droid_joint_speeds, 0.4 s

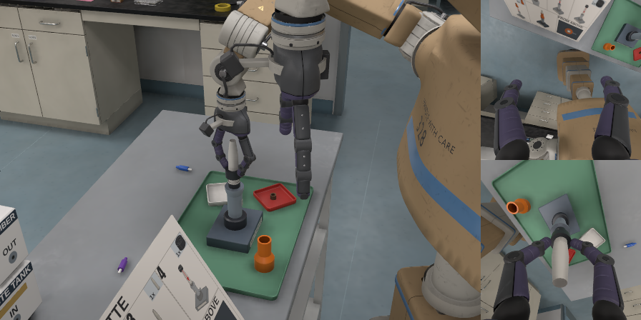R joints 119 24 -129 95 -62 24 -154, 428 -253 190, 0 0 -100, 67 -74 0, 30, tips 0 -23 146, 0 23 146. L joints 162 -2 -146 79 -59 80 -116, 369 176 482, 0 0 -100, 0 -100 0, 126, tips 0 75 146, 0 -74 147. Torso joints 587. Base. Camera 471 767 848, -5 -85 -53, -100 7 -2

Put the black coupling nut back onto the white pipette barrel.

[-0.02, -0.01, -0.04, -0.01, 0.05, -0.01, -0.23, 0.88, 0.000, 0.000, 0.000, 0.000, 0.000, 0.000, 0.00, 0.00, 0.00, 0.00, 0.00, 0.00, 0.00, 0.00, 0.000, 0.000, 0.000, 0.000, 0.000, 0.000, 0.000, 0.000, 0.000, 0.000]
